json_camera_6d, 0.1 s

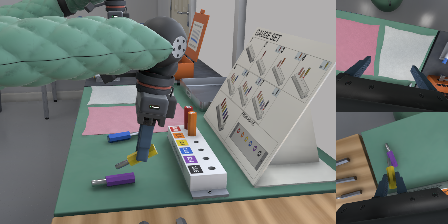R -49 75 705, -18 94 28, -12 -31 94, 20. L -170 -214 1247, 0 95 31, -10 -31 95, 110. Base. Camera 362, 0 -95 -31
{"right": {"position": [-0.049, 0.075, 0.705], "rotation": [-0.976, -0.139, -0.167, -0.117, -0.308, 0.944], "gripper": 0.020}, "left": {"position": [-0.170, -0.214, 1.247], "rotation": [-0.995, 0.031, -0.092, -0.097, -0.309, 0.946], "gripper": 0.110}, "base": [0.000, 0.000, 0.000]}

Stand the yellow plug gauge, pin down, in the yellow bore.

{"right": {"position": [-0.034, 0.061, 0.718], "rotation": [-0.993, 0.009, -0.120, -0.117, -0.303, 0.946], "gripper": 0.000}, "left": {"position": [-0.170, -0.213, 1.247], "rotation": [-0.995, 0.031, -0.091, -0.097, -0.307, 0.947], "gripper": 0.110}, "base": [0.000, 0.000, 0.000]}
